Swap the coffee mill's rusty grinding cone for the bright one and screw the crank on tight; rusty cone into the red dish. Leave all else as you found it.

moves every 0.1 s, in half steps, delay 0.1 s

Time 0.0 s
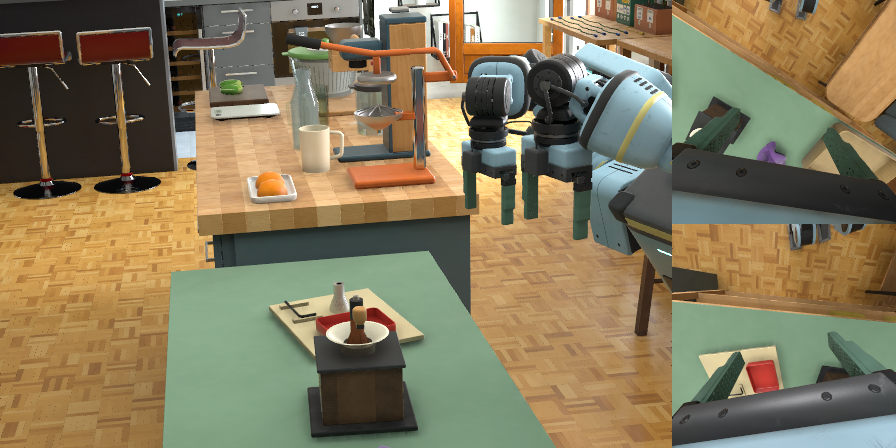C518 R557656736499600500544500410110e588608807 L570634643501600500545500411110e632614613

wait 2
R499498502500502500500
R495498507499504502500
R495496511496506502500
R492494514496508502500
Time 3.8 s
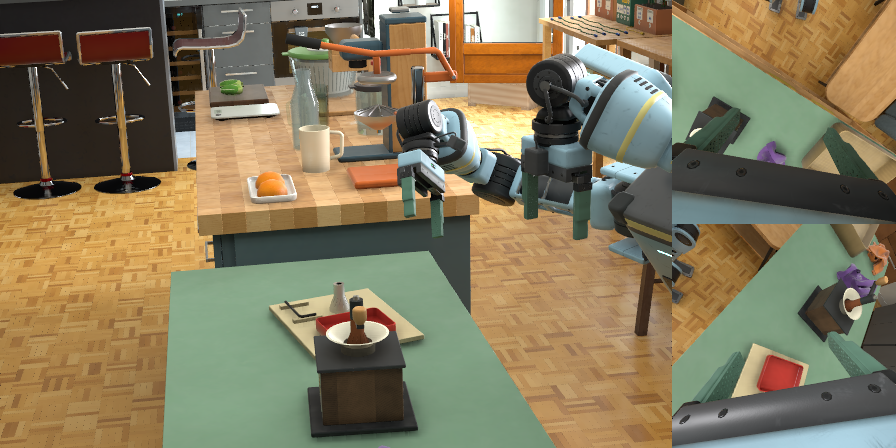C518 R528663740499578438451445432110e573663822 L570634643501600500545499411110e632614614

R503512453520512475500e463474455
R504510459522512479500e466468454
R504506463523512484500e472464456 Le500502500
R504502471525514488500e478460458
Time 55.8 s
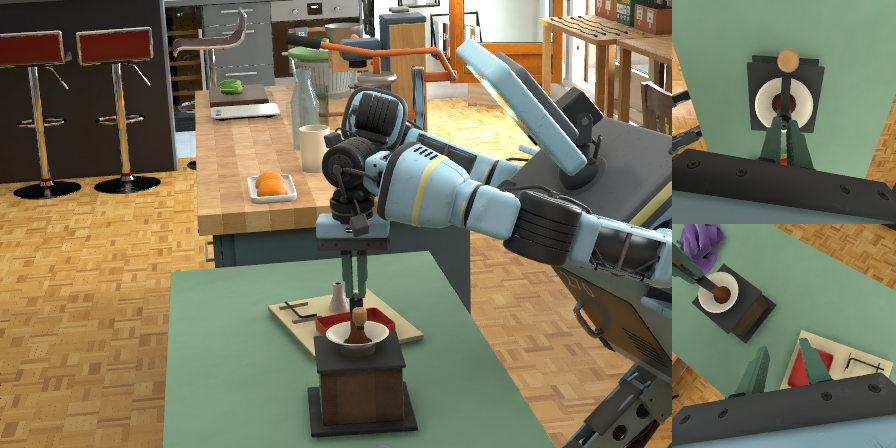C518 R491657721471587460420500560040e512635815 L495667667501600500400501506009e565632641

L500500500500392500500
L500500500500388500500e506488502
L500500500500388500500
L500500500500388500500
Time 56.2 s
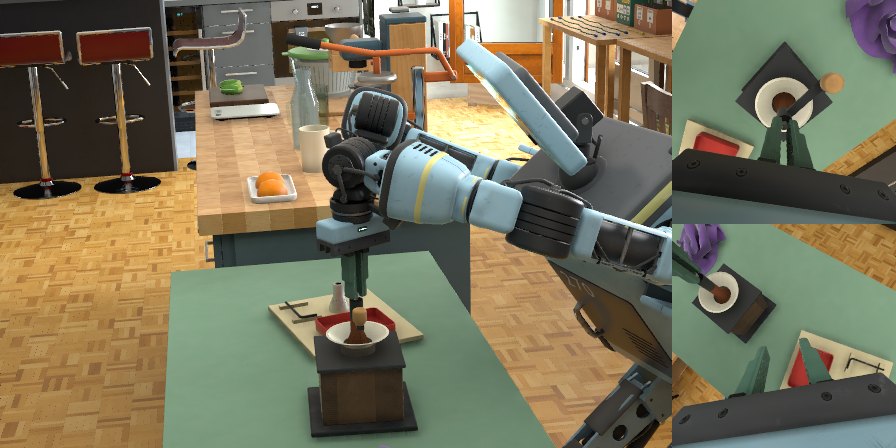C518 R491657721471587460420500560040e512635815 L495667667500600500427500432009e566630641

L500500500500388500500
L502500501502388501500e503490500
L502500501502388501500
L502500501501390498500e505488503
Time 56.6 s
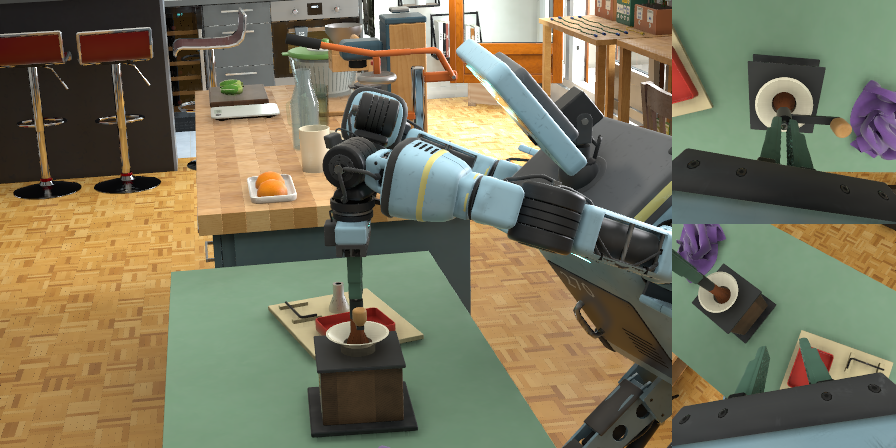C518 R491657721471587460420500560040e512635815 L495667667500600500502500400009e567629642

L502500501501390498500
L502500501501388498500
L500500500503388500500e505488503
L500500500500388500500
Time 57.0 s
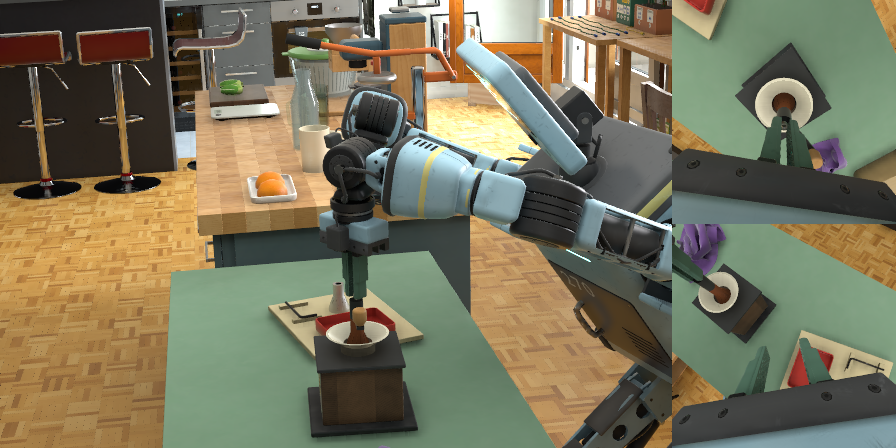C518 R491657721471587460420500560040e512635815 L495667667500600500576500435009e567627642

L500500500500388500500
L500500500500396500500e505486506
L500500500500434500500
L500500500500476500527
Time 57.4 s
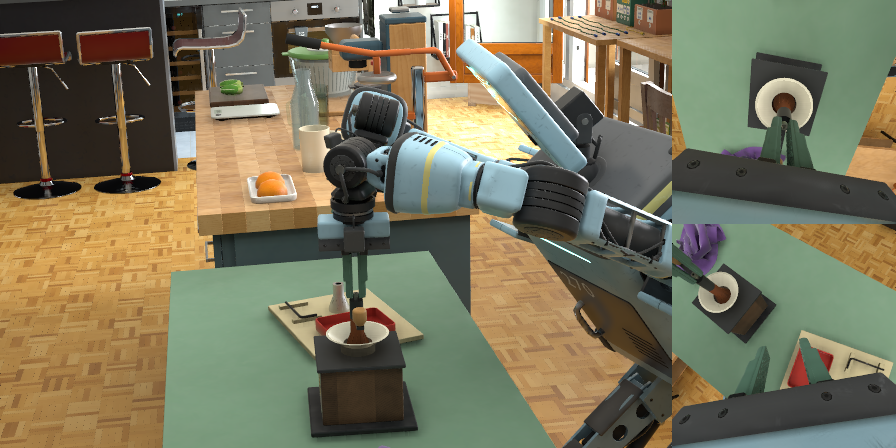C518 R491657721471587460420500560040e512635815 L495667667500600500600500507009e568624643

hold
hold
hold
hold
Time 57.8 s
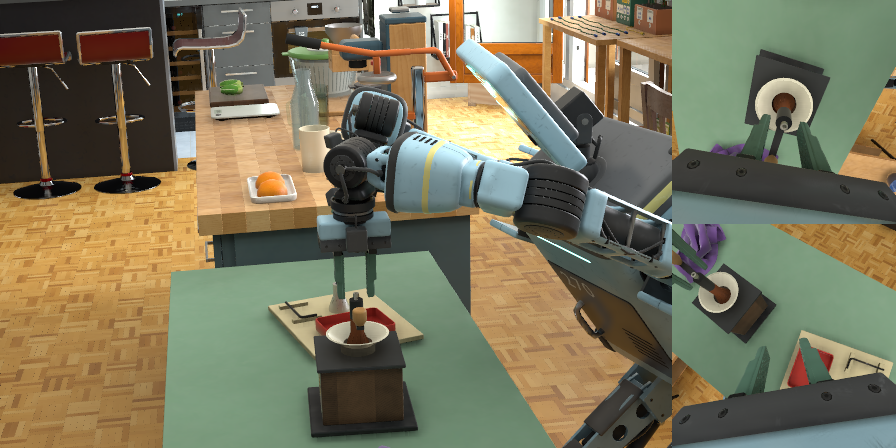C518 R491657721471587460420500560040e512635815 L495667667500600500599500512036e569623644

hold
L500512500
L500526500
L500532500
L500528500
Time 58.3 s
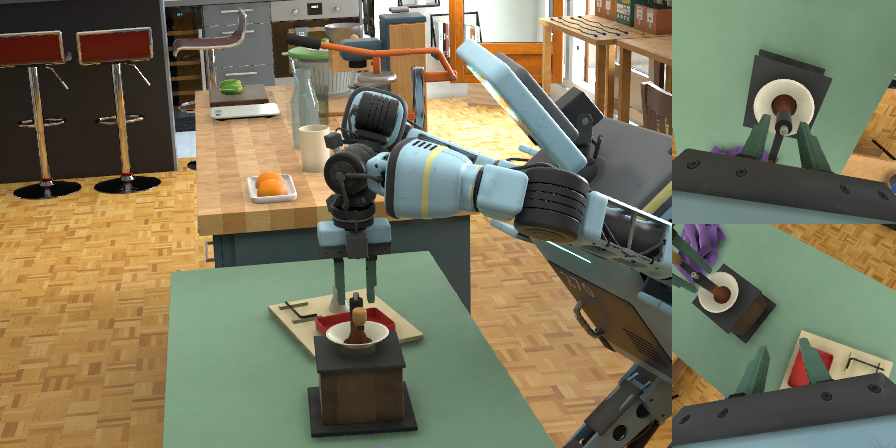C518 R491657721471587460420500560040e512635815 L495671667500600500599500512036e568624643

L500516500
hold
L500500500
L500500500500500500464
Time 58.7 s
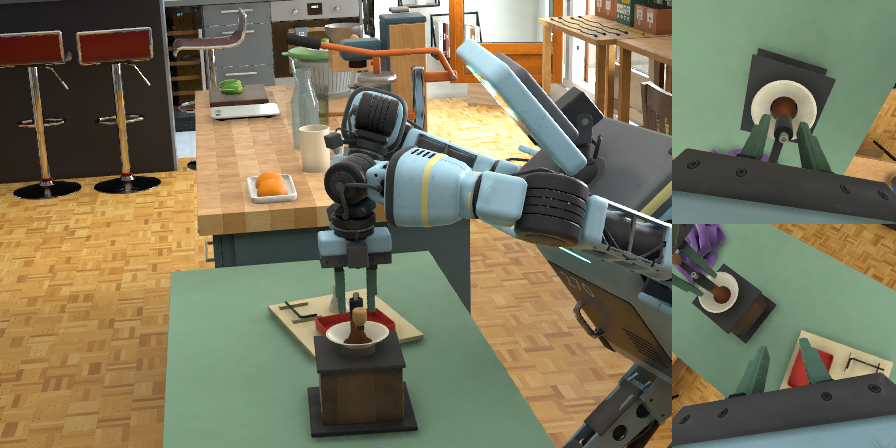C518 R491657721471587460420500560040e512635815 L495674667500600500599500512036e568626641

hold
hold
hold
hold
L500494500
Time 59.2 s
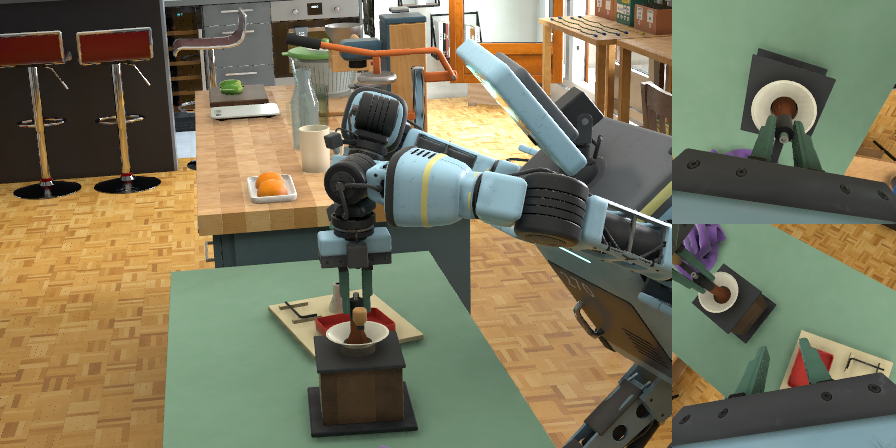C518 R491657721471587460420500560040e512635815 L495674667500600500599500512022e568626641

L500488500
L500484500
L500484500
L500490500
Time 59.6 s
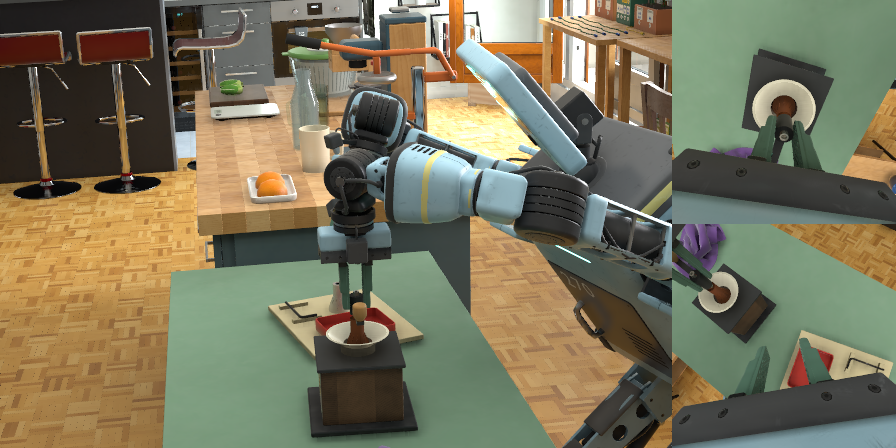C518 R491657721471587460420500560040e512635815 L495671667500600500599500512022e568625642

L500496500
hold
hold
L500486500
L500470500
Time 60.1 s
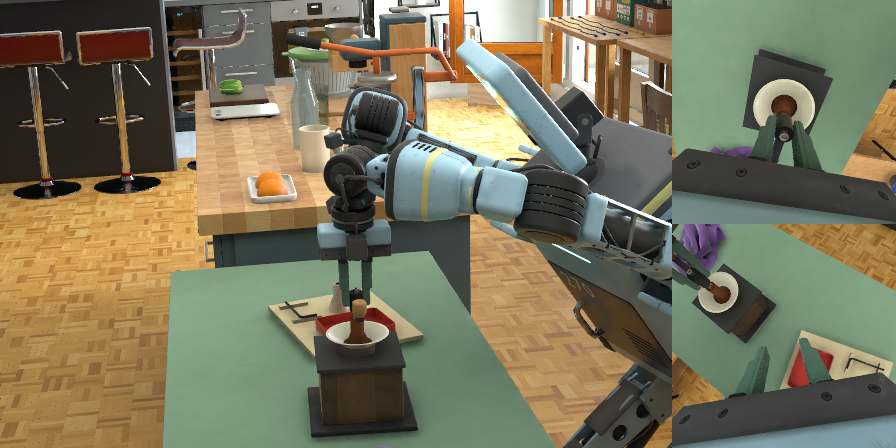C518 R491657721471587460420500560040e512635815 L495670667500600500599500512022e568625642

L503454500
L503446495
L511450474500496500500e513476502
R501500496 L521464449500490500500
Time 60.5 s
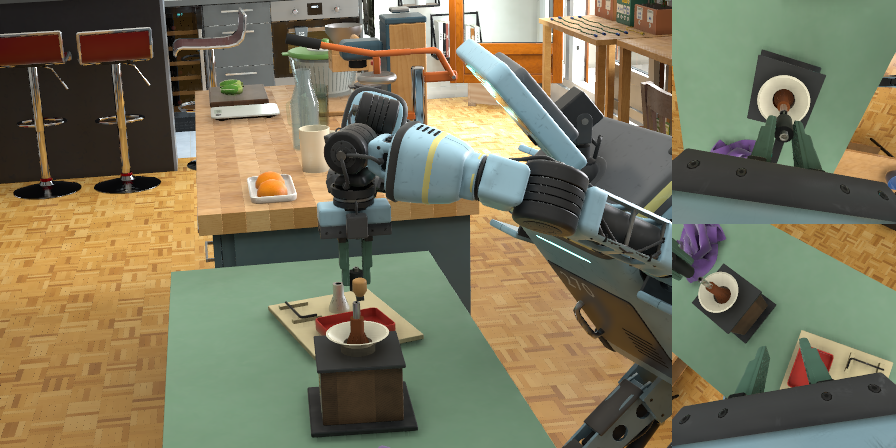C518 R491657721471587460420500560040e512635815 L496660666500600500599500512022e569622645

R502500472 L535480419500484500500
R503500443 L544492399500480500500
R504500410 L549498388500478500500e557492425
R507500385 L549498388500478500500e556494434
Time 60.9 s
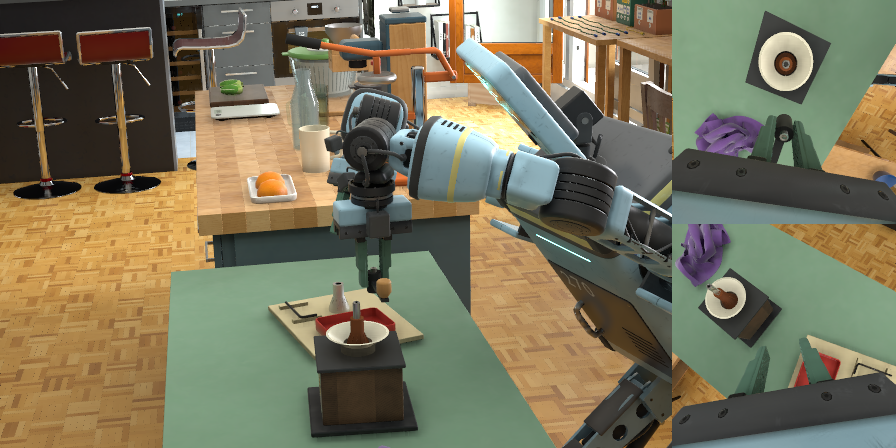C518 R492656712471587460420500560040e511634809 L504657647499600500597501525022e577619634

R509500376 L549498388500478500500e553502439
R507500375 L548498387498478499500e550506447
R507500375499500502500 L548498387498478499500e548506453
R507500378 L545498395500480500500e543508459
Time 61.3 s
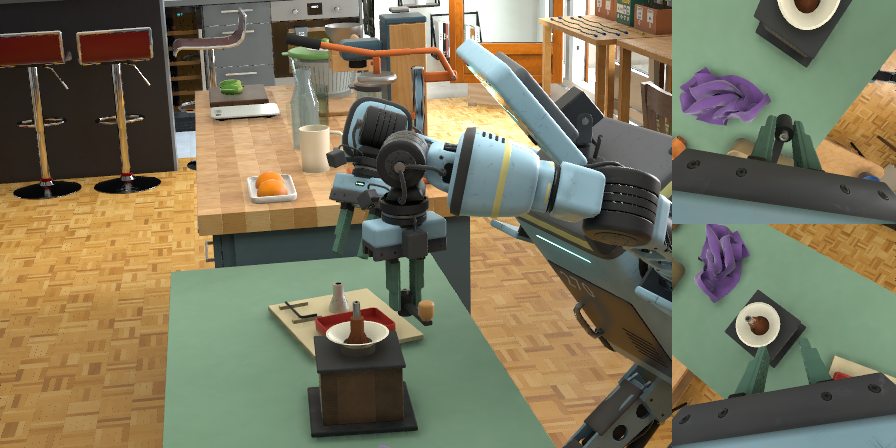C518 R493657685471587460420500560040e510631784 L514656622500600500591500541022e589619620

R506500401 L538498414500484500500e532508471
R503500429 L528498439500488500500e521506481
R501496464 L513498470498492499500
L504498491
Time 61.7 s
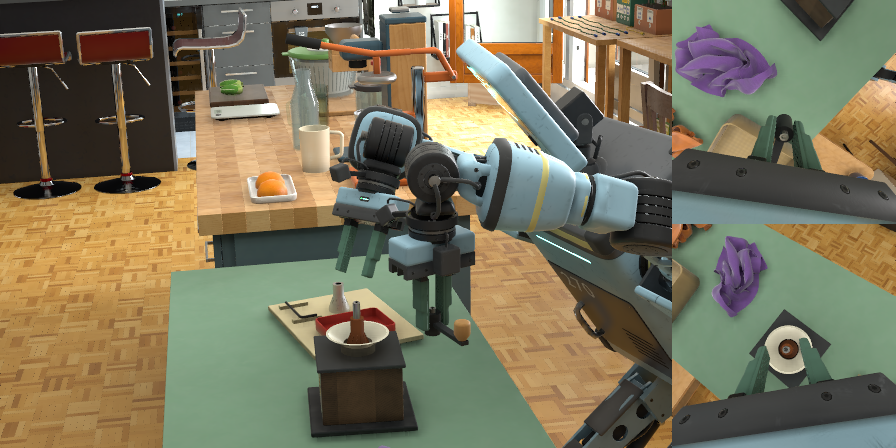C518 R494657666471587461420500560040e515630763 L522656605499600501586500551022e596621613

R499500502
hold
R500502500
R499518502
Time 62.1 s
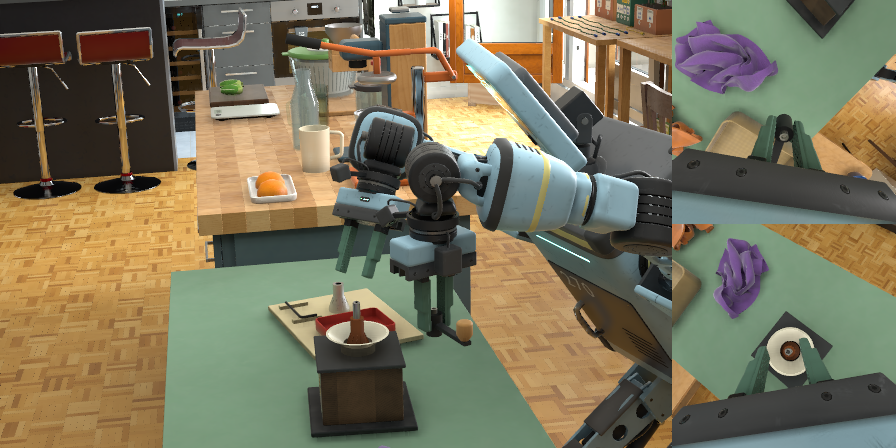C518 R494657666470587460420500560040e516630761 L522656605500600500586500551022e597621613

R499536502
R498556503
R499570502e484530513
R502572501e486528510
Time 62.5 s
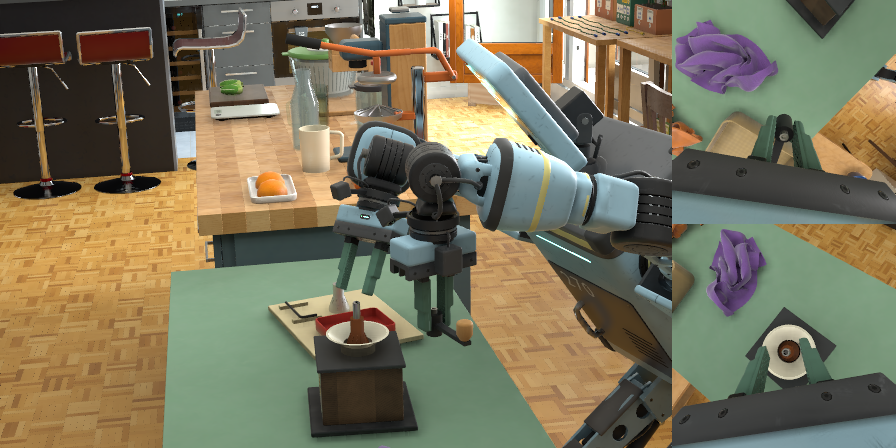C518 R494666666470587460420500560040e514634763 L522656605500600500586500551022e597621613

R502564501e488528511 L500500500
R499546502e492518504
R500526500e496510502
R500510500
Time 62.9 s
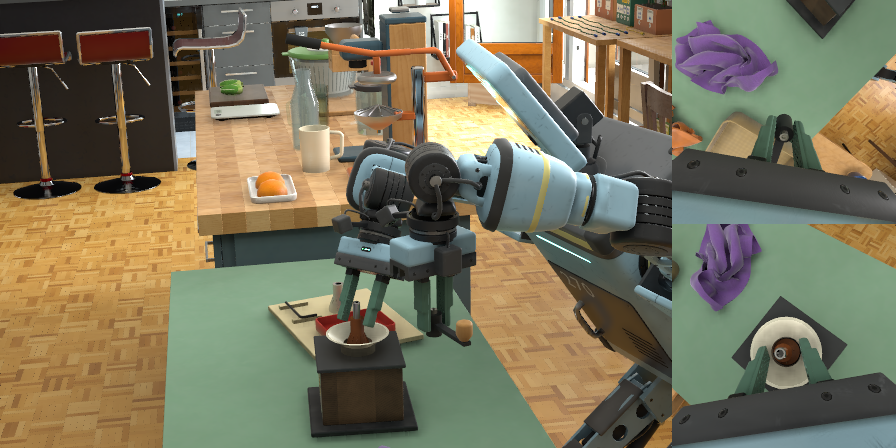C518 R494678666470587460420500560040e511639764 L522656605500600500586500551022e596621613

hold
hold
R500500500500500500460
hold
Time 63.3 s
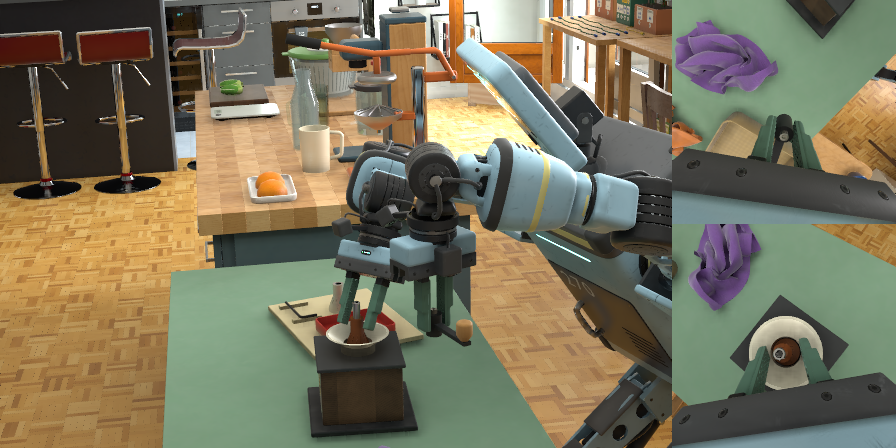C518 R494679666470587460420500560040e511640765 L522656605500600500586500551022e597621613

hold
hold
R500500500
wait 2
R500486500
R500470500
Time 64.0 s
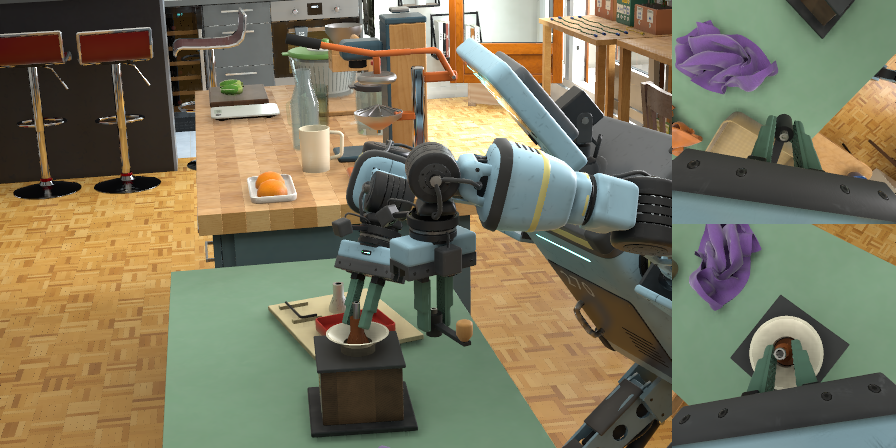C518 R494679666471587460420500560021e511640764 L522656605500600500586500551022e597621613

R500452500
R500440500
R502432501
R500432500
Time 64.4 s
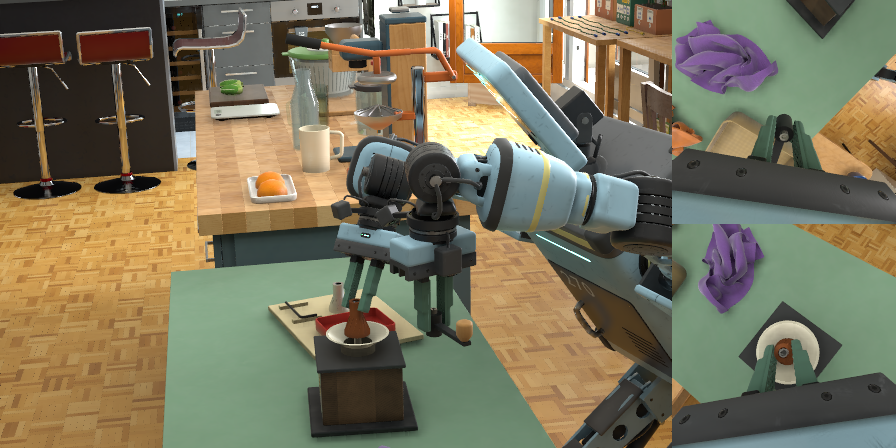C518 R494670666471587460420500560021e512636764 L522656605500600500586500551022e597621613

R500430500e520462489
R499432504
R500450524500504500500
R499478546500506500500
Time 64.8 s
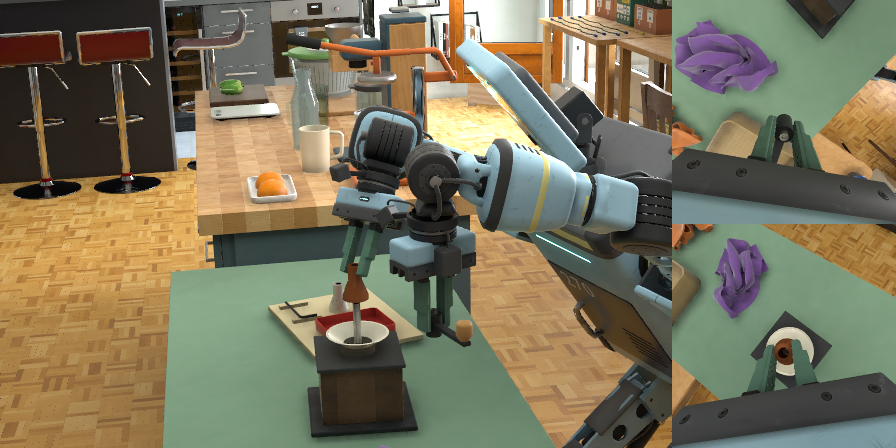C518 R494655666470587460420500560021e516629762 L522656605500600500586500551022e596621613

R498512577500510500500
R498538597500514500500e471510597
R498552606500514500500e474518604
R498554606501514498500e481522604
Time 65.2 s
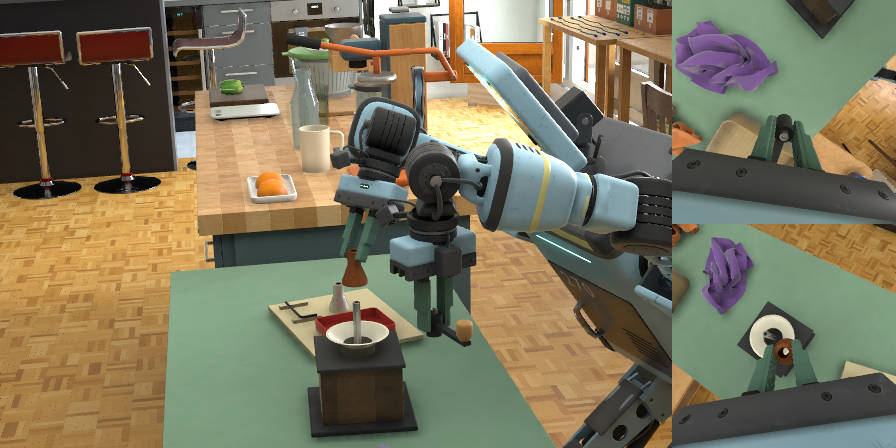C518 R494656682467587462424500566021e512629776 L522656605500600500586500551022e597621613

R498554606501516498500e489522600
R498554606501516498500
R498554606500514500500
R498552606500514500500
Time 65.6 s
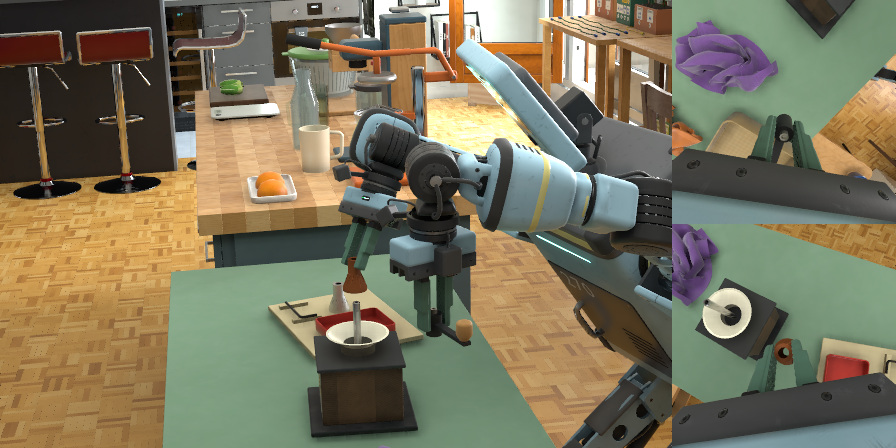C518 R494668705463587466432500574021e509634799 L522656605500600500586500551022e596621613

R498552606500514500500
R500554605502514501500e523532597
R500554598500514500500e528532588
R500554583500512500500e528536578
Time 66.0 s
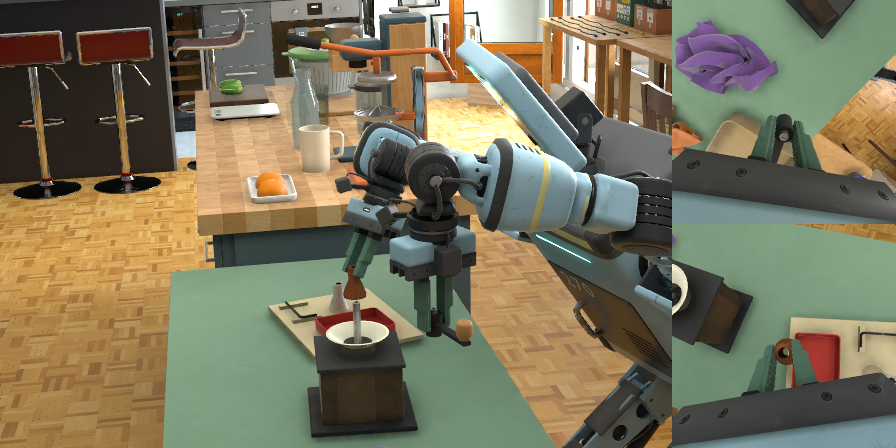C518 R494681731459586470442500581021e514644826 L522656605500600500586500551022e596621613

R499552550e518528547
R499542519
R500524503
hold
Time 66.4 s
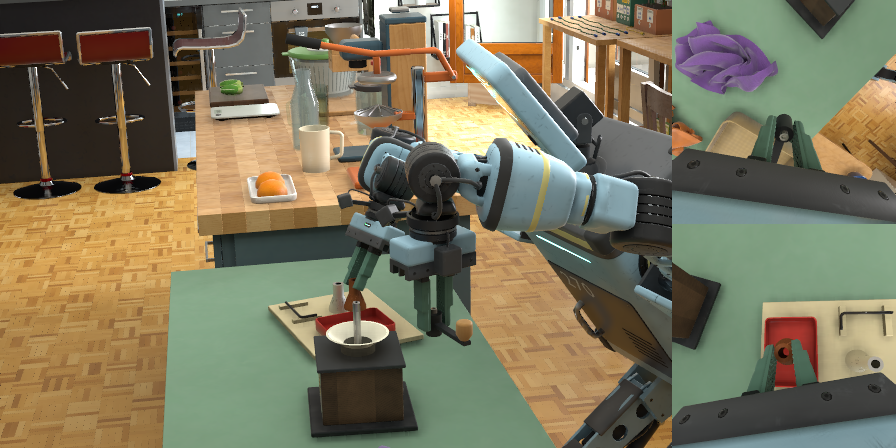C518 R494691740458586472445500583021e516648832 L522656605500600500586500551022e596621613

hold
R490518498
R481536496
R485546497
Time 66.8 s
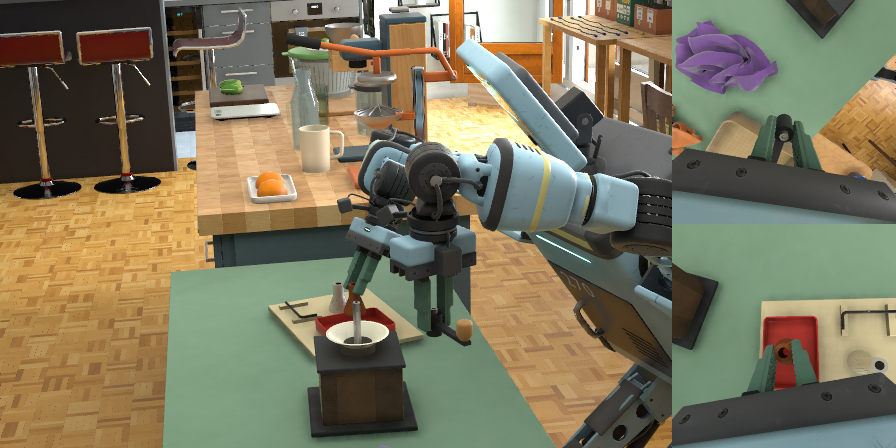C518 R493693740458586472445500583021e516649832 L522656605500600500586500551022e596621613

R496544499
R500532500500502500500
R500516500
R500508500
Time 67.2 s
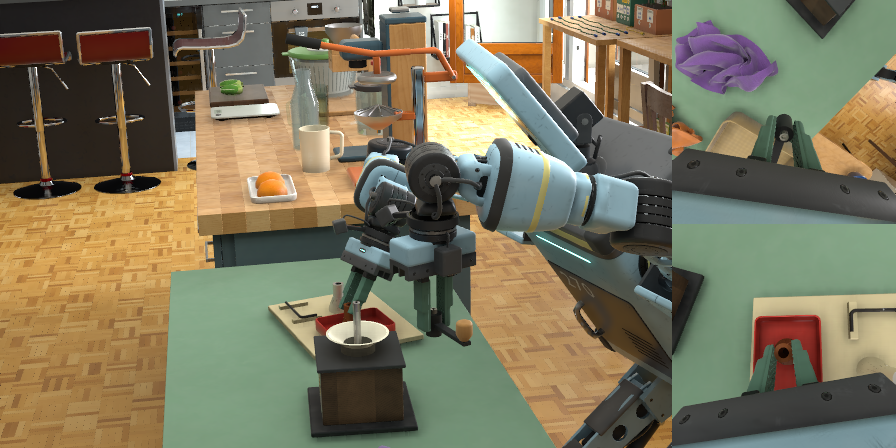C518 R491702740458586472445500584021e515654832 L522656605500600500586500551022e596621613

hold
hold
R500510500501498498519
hold
hold
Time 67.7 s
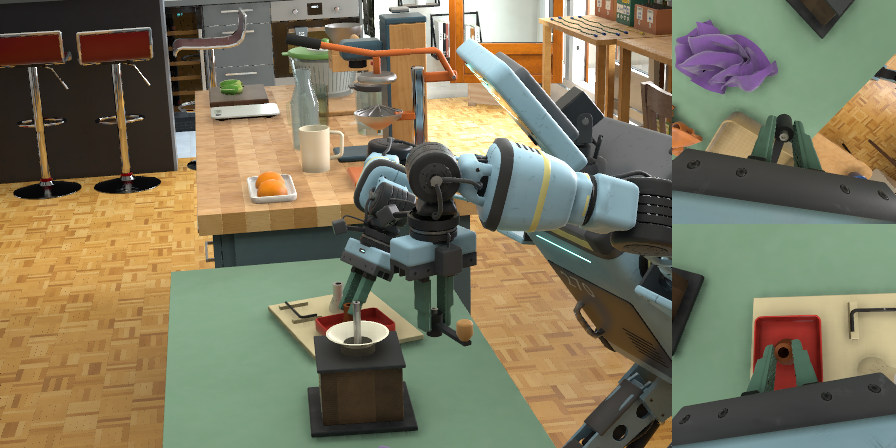C518 R491703740459587472445500583036e515654832 L522656605500600500586500551022e596621613

hold
R503486500
R502464501
R498448513
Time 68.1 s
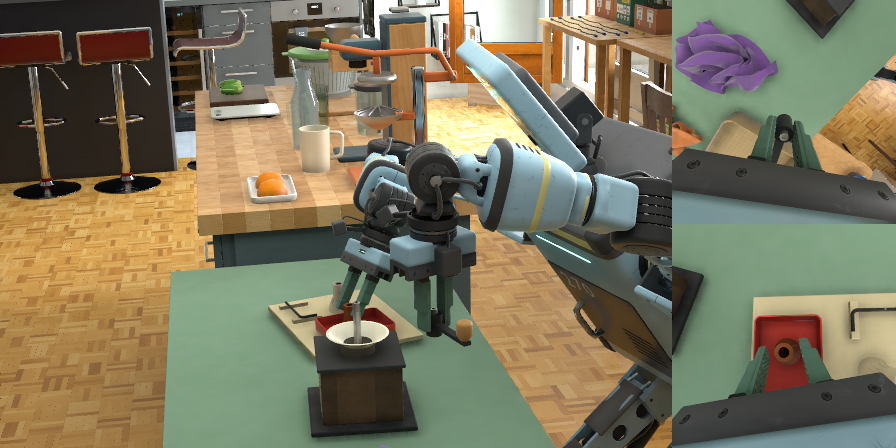C518 R491701740459587472445500583040e515654832 L522656605500600500586500551022e596621613

R494442537
R488452572e546490564
R484474606
R483492618
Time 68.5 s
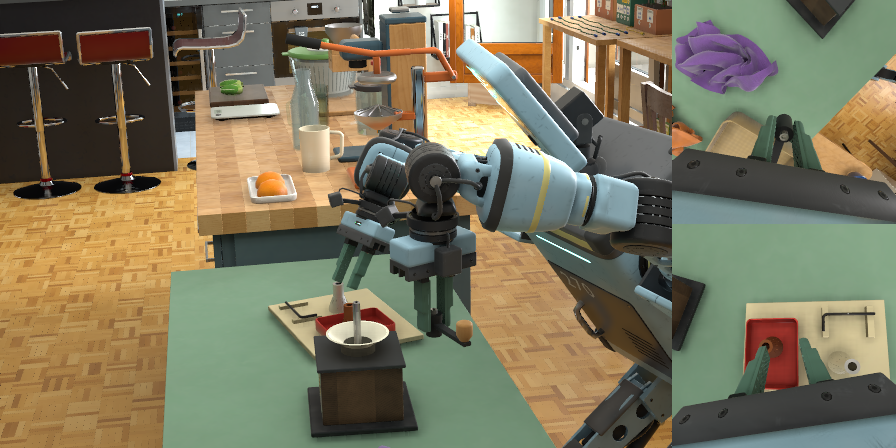C518 R489690751458587472445500583040e520651839 L522656605500600500586500551022e596621613

R484502606
R488506572
R494504533
hold
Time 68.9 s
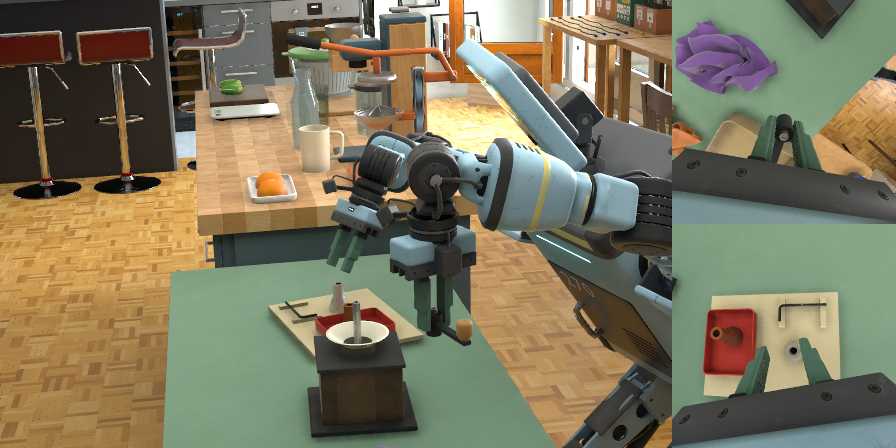C518 R486691771458586472445500583040e536657856 L522656605500600500586500551022e596621613

hold
hold
R497520505
R494540508
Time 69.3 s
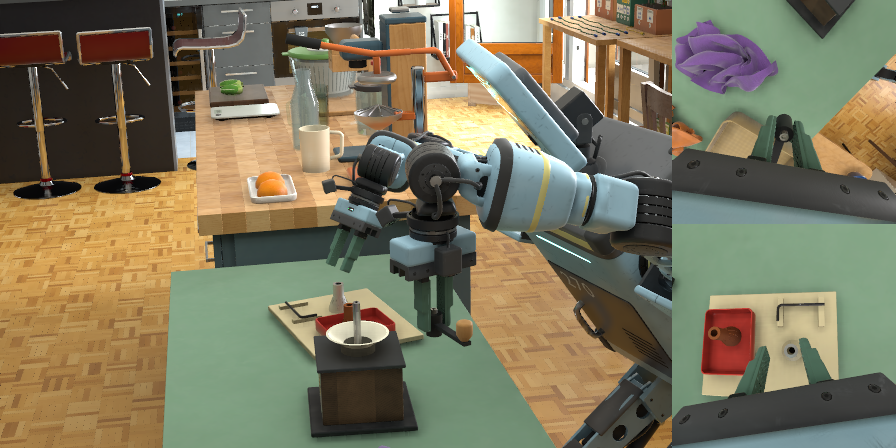C518 R486691771458586472445500583040e536657856 L522656605500600500586500551022e596621613

R495550507
R499548502
R500536500
R500522500
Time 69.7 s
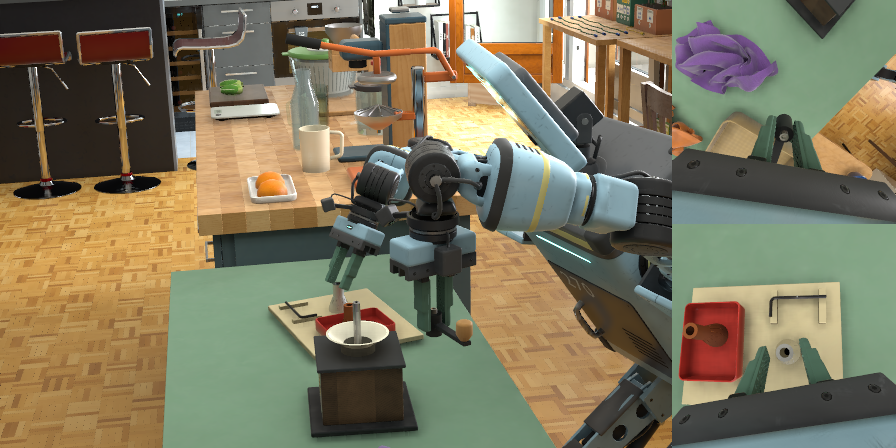C518 R485702772458587473445500583040e538660858 L522656605500600500586500551022e596621613

hold
R500502500
R500500500500500500460
hold
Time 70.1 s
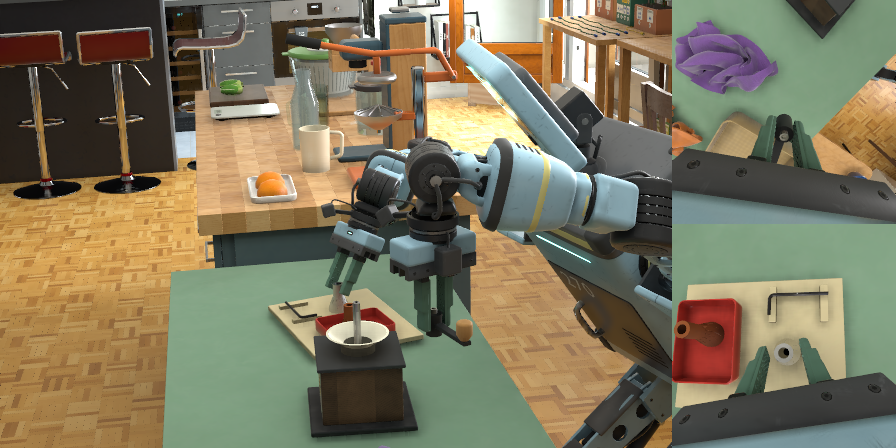C518 R485703772458587473445500583040e538660858 L522656605500600500586500551022e596621613

hold
hold
hold
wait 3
R500480500
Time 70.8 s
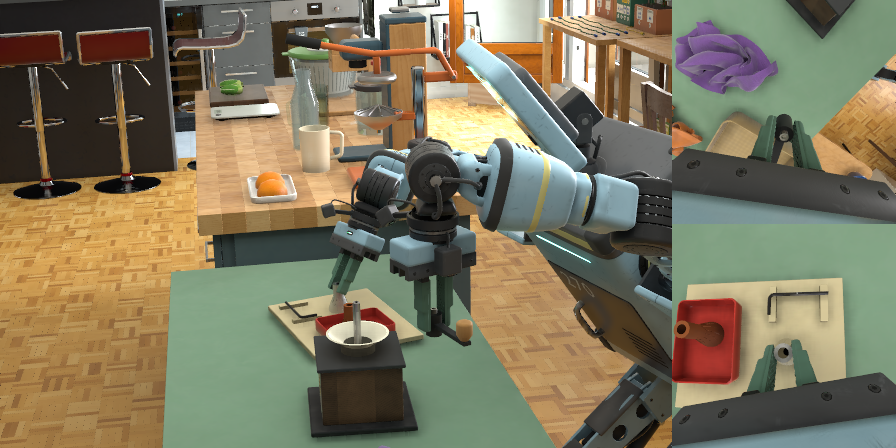C518 R485704772458587473445500584021e538660858 L522656605500600500586500551022e596621613

R500460497
R503442482
R504434463500498500500e472468473
R507438431500494500500
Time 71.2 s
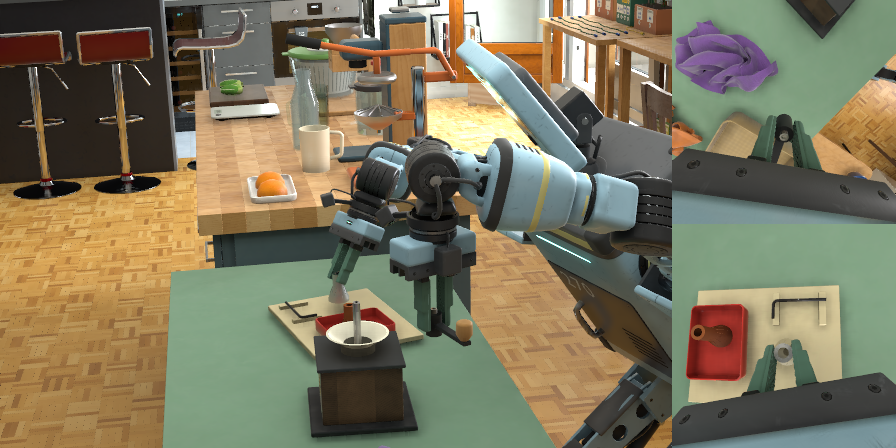C518 R486694769459587472445500583021e534656855 L522656605500600500586500551022e596621613

R508446405500490500500
R510454392500490500500
R509454389500490500500
R511454388500490500500e445456405
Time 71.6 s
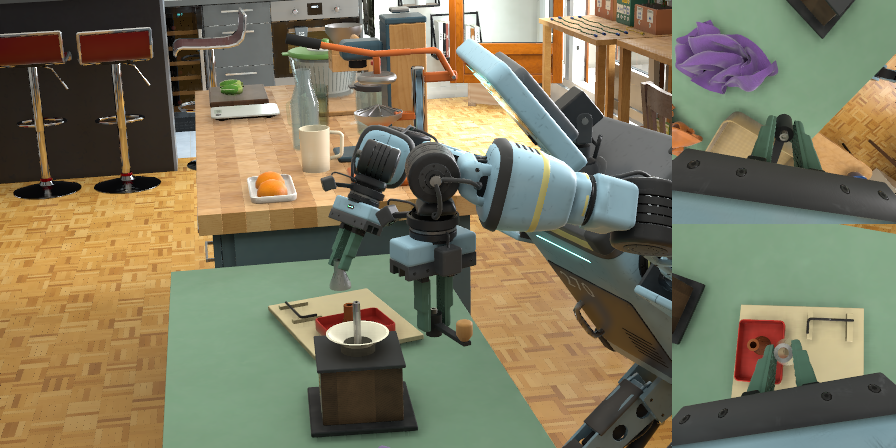C518 R487684752460587470440500580021e523650842 L522656605500600500586500551022e596621613

R511454388499488502500e456454403
R511456390499488502500e466456403
R511454390500490500500
R509454389500490500500
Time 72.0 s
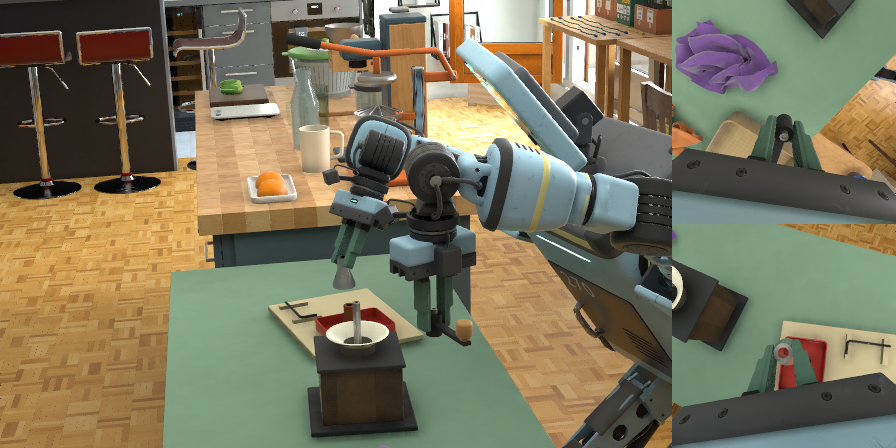C518 R489674727463587467433500575021e513640821 L522656605500600500586500551022e596621613

R509454389499490502500
R511454390499490502500e496468397
R511454390499490502500e506464397
R509454389499488502500e512472396
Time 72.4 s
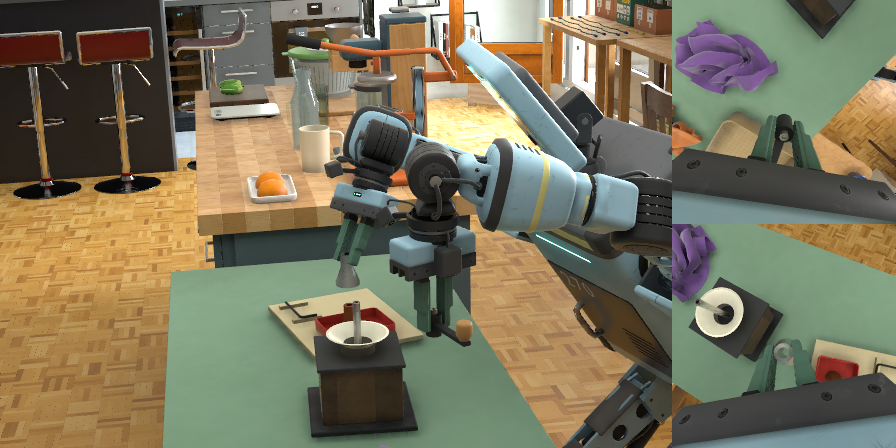C518 R491664703466587465428500569021e509633797 L522656605500600500586500551022e596621613

R509454389497488500500e518478395
R511456390497490500500e525482395
R511460398499490502500e531486397
R508482423e526496425
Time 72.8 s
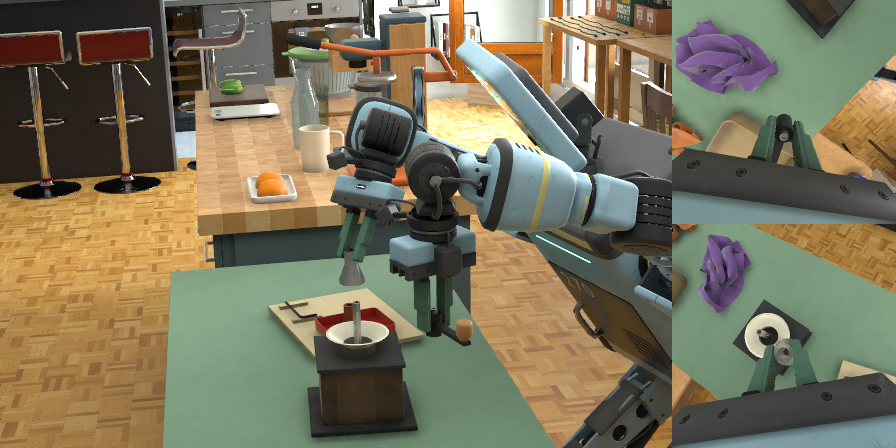C518 R493654678469587461423500563021e513627773 L522656605500600500586500551022e596621613

R503506453499496502500e514502456
R499518480
R498520496
hold
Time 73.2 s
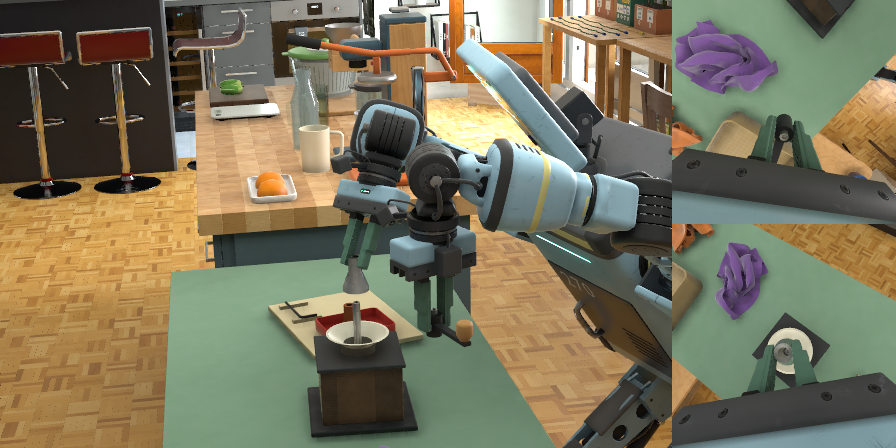C518 R494654666469587460420500560021e517627762 L522656605500600500586500551022e596621613

R499504502
hold
hold
R500506500
R501512498
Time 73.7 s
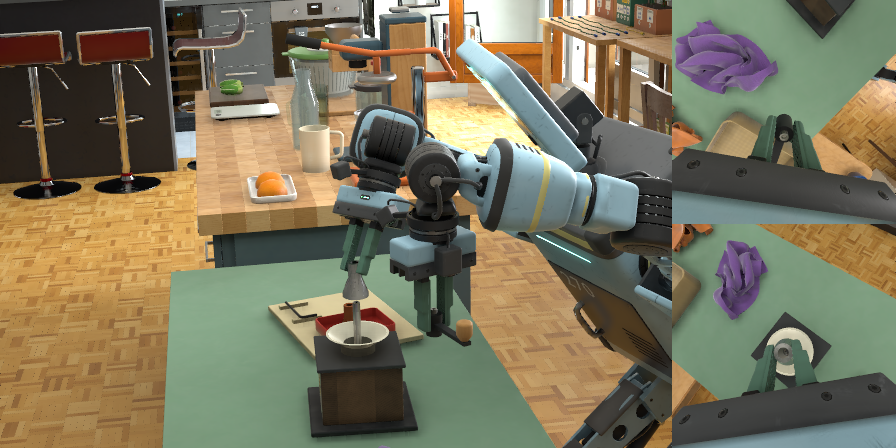C518 R494656666470586460420500560021e516628762 L522656605500600500586500551022e596621613

R501518498
R500520500
R499516502
R500510500
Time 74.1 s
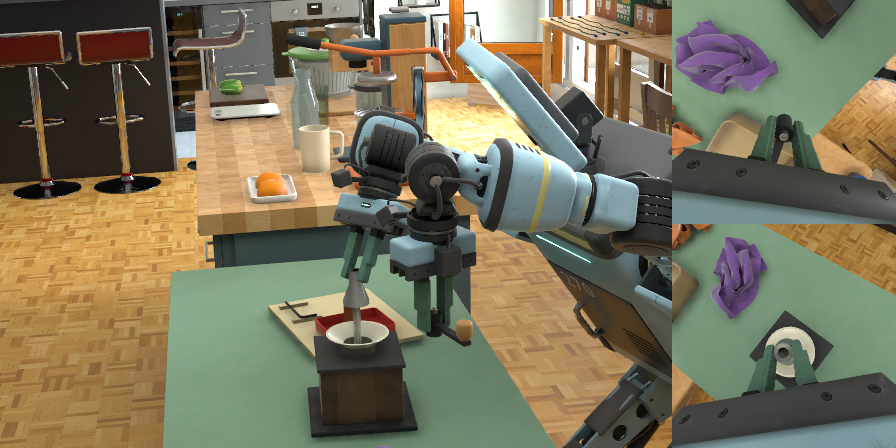C518 R494660666469586460420500560021e515630762 L522656605500600500586500551022e596621613

hold
R500502500
hold
hold
